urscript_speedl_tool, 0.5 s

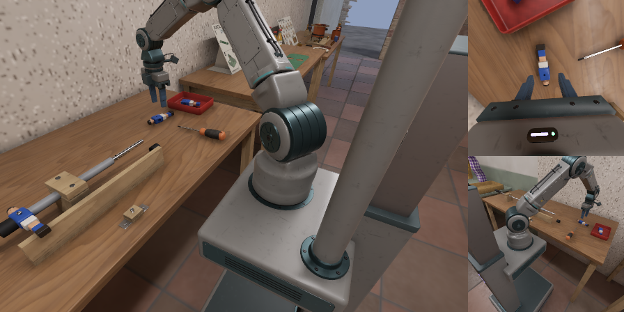R -277 405 892, -1 100 0, 75 1 -66, 50. Base. Camera 490, 2 59 81, 100 -3 0

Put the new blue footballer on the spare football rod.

speedl(in_tool([0.012, -0.011, 0.090, 0.00, 0.00, -0.04]), a=5)
rq_move(139)
set_base([0.000, 0.000, 0.000])
